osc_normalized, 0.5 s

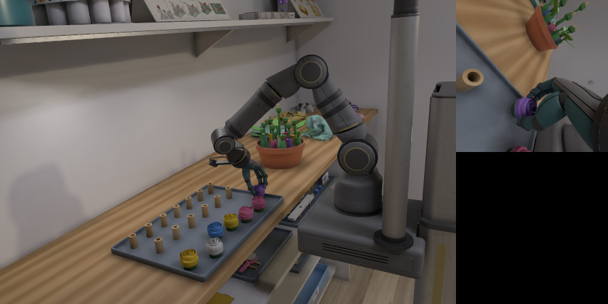R 362 40 44, -26 4 -97, -15 -99 0, 37, tips 13 14 104, 20 63 105, 6 64 105. Base. Camera -167 1029 524, 51 -81 -30, -85 -51 -8

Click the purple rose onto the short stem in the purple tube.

[0.175, -0.428, 0.362, 0.000, 0.000, 0.000, 0.46, 0.000, 0.000, 0.000, 0.000, 0.000, 0.000, 0.000, 0.000, 0.000, 0.000, 0.000, 0.000]
